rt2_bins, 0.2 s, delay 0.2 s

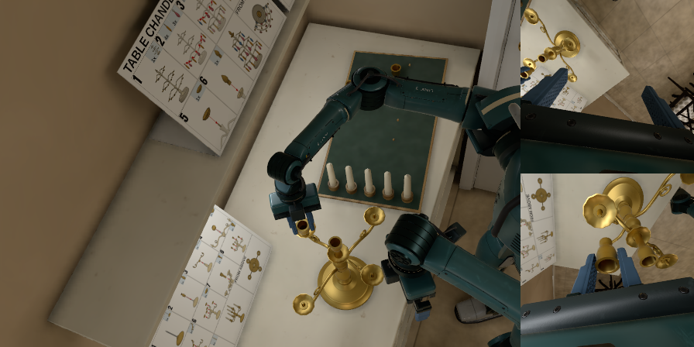R 560 -163 330, 1 25 -97, -100 6 0, 31. L 399 122 582, 0 0 -100, 0 100 0, 110. Base. Camera 525 443 1626, 7 -52 -85, -95 22 -21

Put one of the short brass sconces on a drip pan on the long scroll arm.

0 142 165 116 128 129 125 255 128 128 128 128 128 128 0 128 128 128
